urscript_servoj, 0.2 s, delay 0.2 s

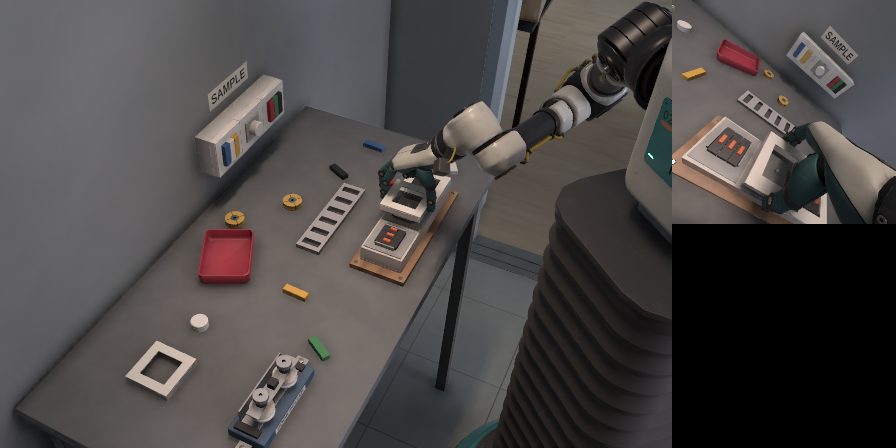R joints -34 40 136 -4 -83 74, 274 -381 91, 0 0 -100, 70 -72 0, 79, tips 16 0 125, 24 95 126, 6 95 125, -10 43 56, -22 42 51. Torso joints 440. Base. Camera 748 617 1042, -23 -70 -68, -95 31 0
servoj([-0.5886, 0.6910, 2.3708, -0.0619, -1.4533, 1.2881])
rq_move(44)
set_thumb([0.016, 0.000, 0.125])
set_index([0.024, 0.095, 0.126])
set_middle([0.006, 0.095, 0.125])
set_ring([-0.010, 0.043, 0.056])
set_little([-0.022, 0.042, 0.051])
set_torso([0.440])
set_base([0.000, 0.000, 0.0000])

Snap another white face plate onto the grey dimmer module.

servoj([-0.5856, 0.6773, 2.3623, -0.0686, -1.4463, 1.2775])
rq_move(84)
set_thumb([0.016, 0.021, 0.126])
set_index([0.023, 0.086, 0.127])
set_middle([0.006, 0.083, 0.124])
set_little([-0.021, 0.041, 0.052])
set_base([0.000, 0.000, 0.0002])
